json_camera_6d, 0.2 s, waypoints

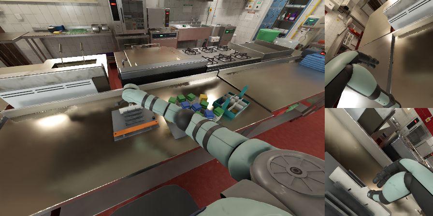R -212 -35 709, -8 61 79, -37 -76 54, 16, tips 13 25 104, 18 53 105, 4 54 105. L -618 89 214, -3 71 71, 88 35 -32, 81, tips 13 10 103, 18 -89 104, 3 -90 105. Base. Head -22 41. Camera 568, 3 -71 -71
{"right": {"position": [-0.212, -0.035, 0.709], "rotation": [-0.926, 0.249, -0.285, -0.370, -0.755, 0.541], "gripper": 0.016, "thumb": [0.013, 0.025, 0.104], "index": [0.018, 0.053, 0.105], "middle": [0.004, 0.054, 0.105]}, "left": {"position": [-0.618, 0.089, 0.214], "rotation": [0.473, -0.613, 0.633, 0.881, 0.353, -0.316], "gripper": 0.081, "thumb": [0.013, 0.010, 0.103], "index": [0.018, -0.089, 0.104], "middle": [0.003, -0.090, 0.105]}, "base": [0.000, 0.000, 0.000], "head": [-0.384, 0.716]}

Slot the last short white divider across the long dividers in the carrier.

{"right": {"position": [-0.210, -0.025, 0.719], "rotation": [-0.922, 0.255, -0.292, -0.379, -0.753, 0.538], "gripper": 0.015, "thumb": [0.013, 0.026, 0.104], "index": [0.018, 0.053, 0.105], "middle": [0.003, 0.054, 0.105]}, "left": {"position": [-0.617, 0.089, 0.214], "rotation": [0.473, -0.613, 0.633, 0.881, 0.354, -0.316], "gripper": 0.081, "thumb": [0.013, 0.010, 0.103], "index": [0.018, -0.089, 0.104], "middle": [0.003, -0.090, 0.105]}, "base": [0.000, 0.000, 0.000], "head": [-0.381, 0.716]}
